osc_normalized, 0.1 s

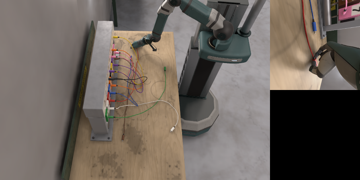R -102 -544 2, -53 -22 -82, 38 -92 0, 2, tips 17 33 106, 20 58 107, 6 43 68. Base. Camera 1154 -381 1340, -54 -7 -84, -13 99 0

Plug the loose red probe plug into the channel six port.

[0.020, 0.052, 0.017, 0.000, 0.000, 0.000, 0.99, -0.003, -0.014, 0.010, -0.008, 0.016, 0.014, 0.000, 0.000, 0.000, 0.000, 0.000, 0.000]
